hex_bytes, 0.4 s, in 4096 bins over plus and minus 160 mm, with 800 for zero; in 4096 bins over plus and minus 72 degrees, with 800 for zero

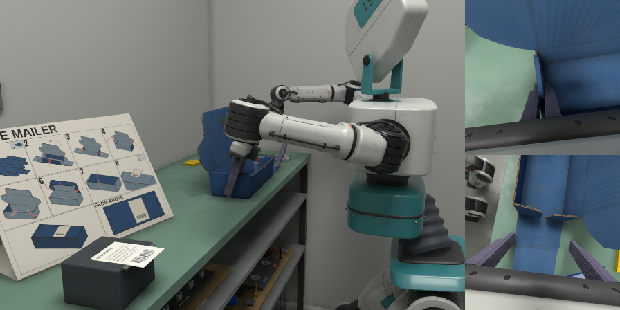R 102 345 1574, -29 93 -23, -92 -21 32, 124. L -12 370 1250, -31 94 11, 33 0 95, 9. Base. Camera 1249, 0 20 98, 100 1 0

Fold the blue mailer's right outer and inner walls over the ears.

6AE7DF7DF8C46B77E8071800800800800800800F63800800800
